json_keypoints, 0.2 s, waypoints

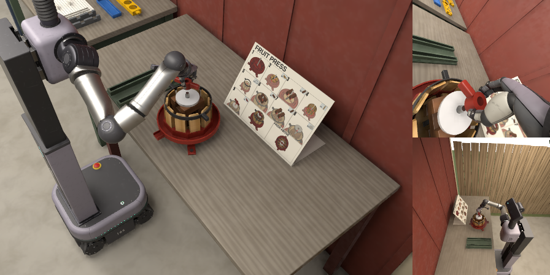R 374 -348 245, 0 0 -100, 88 48 0, 27, tips 13 20 104, 19 60 105, 5 58 105, -8 36 47. Base. Camera -226 -1277 1245, 38 52 -77, 80 -59 0
{"arm": {"points": [373.8, -348.2, 365.2, 353.7, -359.4, 245.2, 394.7, -337.0, 245.3], "thumb": [12.9, 19.8, 104.3], "index": [19.5, 59.7, 105.4], "middle": [4.9, 58.4, 105.0], "ring": [-8.4, 36.2, 46.9]}, "base": [0.0, 0.0, 0.000]}

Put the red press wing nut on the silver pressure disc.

{"arm": {"points": [372.1, -350.1, 357.4, 357.3, -358.2, 237.5, 385.5, -342.5, 237.3], "thumb": [15.9, 47.1, 94.3], "index": [18.5, 44.3, 101.2], "middle": [4.8, 46.5, 100.7], "ring": [-8.4, 35.9, 47.3]}, "base": [0.0, 0.8, 0.000]}
